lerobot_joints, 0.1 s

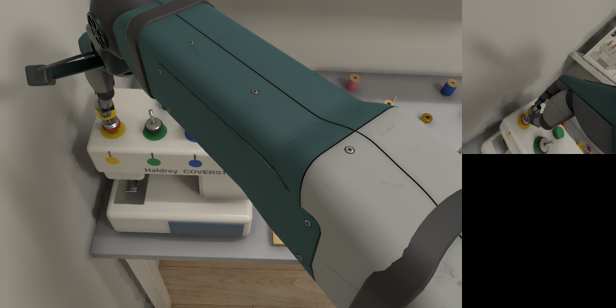R joints 8 20 78 43 18, 693 -63 303, 10 17 -98, 93 -38 3, 11, tips 15 29 125, 15 65 126, 7 44 69. Torso joints 470. Base. Camera 317 71 687, 38 -43 -82, -71 -71 4
{"j1.pos": 7.9, "j2.pos": 19.8, "j3.pos": 77.6, "j4.pos": 42.6, "j5.pos": 17.9, "grip.pos": 11, "thumb_x.pos": 14.9, "thumb_y.pos": 28.5, "thumb_z.pos": 124.6, "index_x.pos": 14.9, "index_y.pos": 64.7, "index_z.pos": 125.6, "middle_x.pos": 6.8, "middle_y.pos": 43.9, "middle_z.pos": 68.6, "t1.pos": 470.0, "forward.pos": 0.0, "left.pos": 0.0, "turn_left.pos": 0.0}

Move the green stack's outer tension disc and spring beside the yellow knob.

{"j1.pos": 7.9, "j2.pos": 19.8, "j3.pos": 77.7, "j4.pos": 42.5, "j5.pos": 17.9, "grip.pos": 13, "thumb_x.pos": 14.9, "thumb_y.pos": 26.5, "thumb_z.pos": 124.6, "index_x.pos": 14.9, "index_y.pos": 66.7, "index_z.pos": 125.6, "middle_x.pos": 6.6, "middle_y.pos": 43.8, "middle_z.pos": 68.8, "t1.pos": 469.9, "forward.pos": 0.1, "left.pos": 0.0, "turn_left.pos": 0.0}
